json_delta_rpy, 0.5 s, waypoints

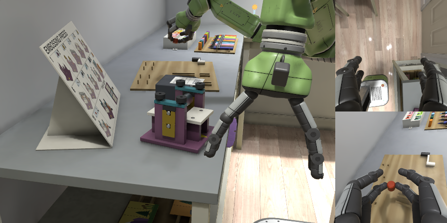R 567 -353 963, 51 -59 -63, -85 -43 -29, 32, tips 18 -24 146, 18 24 146, -18 15 147, -18 -16 148. L 246 628 969, 8 23 -97, 100 -7 7, 126, tips 18 74 147, 18 -74 147, -18 -74 147, -18 74 147. Base. Camera 276 1134 1229, 20 -91 -36, -98 -22 0

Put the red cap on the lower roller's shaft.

{"right": {"position": {"x": -45.0, "y": 118.9, "z": 6.7}, "rotation": {"roll": 18.3, "pitch": -1.6, "yaw": -1.7}, "grip": 0.26, "thumb": {"thumb_x": 0.0, "thumb_y": -0.1, "thumb_z": 0.0}, "index": {"index_x": 0.0, "index_y": 0.2, "index_z": -0.4}, "middle": {"middle_x": 0.0, "middle_y": -10.2, "middle_z": -3.9}, "ring": {"ring_x": 0.0, "ring_y": 10.1, "ring_z": -3.7}}, "left": {"position": {"x": 0.0, "y": 0.1, "z": 0.0}}}
